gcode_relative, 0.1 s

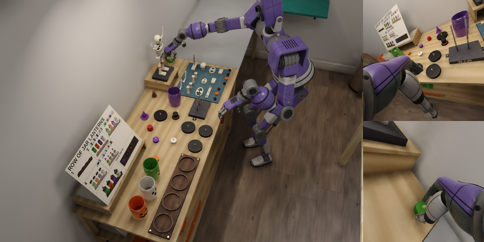R 597 -491 25, 0 0 -100, 100 -5 0, 20, tips 15 22 125, 15 71 126, 6 44 74, -10 40 66. L 387 246 155, 0 0 -100, -100 0 0, 96, tips 15 12 123, 21 -106 124, 4 -106 125, -13 -107 122. Base. Camera 853 1377 1552, -10 -63 -77, -97 22 -6

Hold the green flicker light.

T1 G91 G1 X0.0 Y0.0 Z0.0 A0.0 B0.0 C0.0 S3.1
T1 M100 (thumb) 1.0 10.1 -4.1
T1 M100 (index) 1.0 -10.2 -4.1
T1 M100 (middle) 0.0 0.0 -1.0
T1 M100 (ring) 0.0 0.0 -1.0
